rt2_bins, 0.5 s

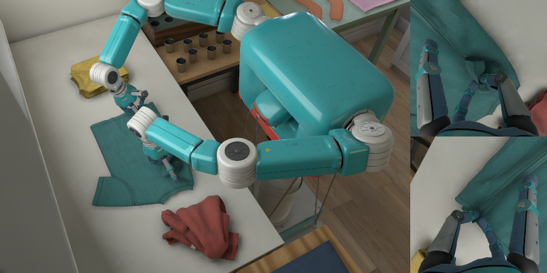R 437 -343 807, -39 0 -92, 92 0 -39, 1, tips 0 -8 123, 89 0 115, 0 7 121, -86 0 117. L 445 -87 818, -21 0 -98, -98 0 21, 4, tips 0 10 122, 86 0 116, 0 -8 121, -85 0 117. Base. Camera 644 559 1799, -29 -54 -79, -89 46 1

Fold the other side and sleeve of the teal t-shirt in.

0 134 128 128 128 101 128 195 128 124 128 129 128 127 128 133 129 125 128 125 137 130 125 128 106 128 196 128 130 128 131 128 126 128 124 129 124 128 125 128 128 128
